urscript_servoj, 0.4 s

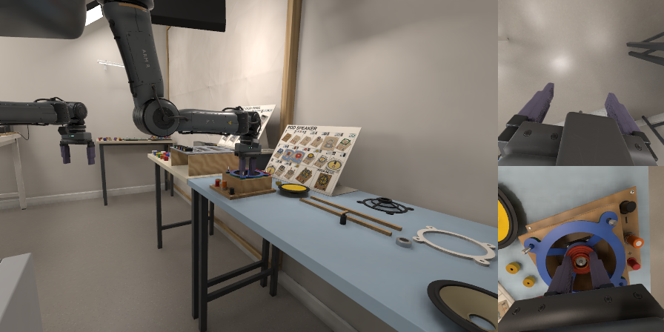R joints 6 4 46 89 -16 -96 -58, 365 -535 863, 0 0 -100, -46 89 0, 31. L joints 0 1 -11 99 4 -99 7, 428 179 874, 0 0 -100, 0 -100 0, 94. Torso joints 554. Camera -510 -545 1055, 98 0 -18, 1 -100 4
servoj([0.1123, 0.0698, 0.7977, 1.5456, -0.2762, -1.6796, -1.0061]) # right
rq_move(171) # right
servoj([0.0042, 0.0094, -0.1913, 1.7233, 0.0655, -1.7259, 0.1265]) # left
rq_move(0) # left
set_torso([0.554])

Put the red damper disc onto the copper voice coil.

servoj([0.1083, 0.0729, 0.7930, 1.5259, -0.2749, -1.6581, -1.0028]) # right
rq_move(254) # right
